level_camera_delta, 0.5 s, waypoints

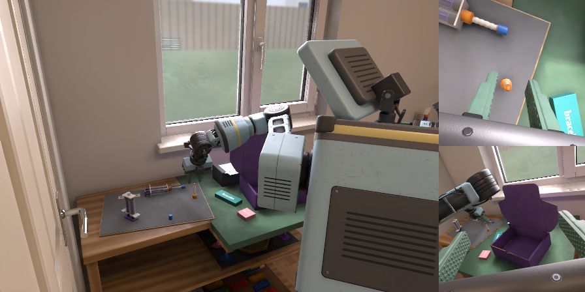R 580 305 993, -83 7 56, 56 4 83, 110. L -97 589 1139, -16 91 38, 92 -1 39, 35. Base. Camera 1484, 0 36 93, 100 -1 0

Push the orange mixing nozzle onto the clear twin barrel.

R500500500 L499571496501500501500 B500500500
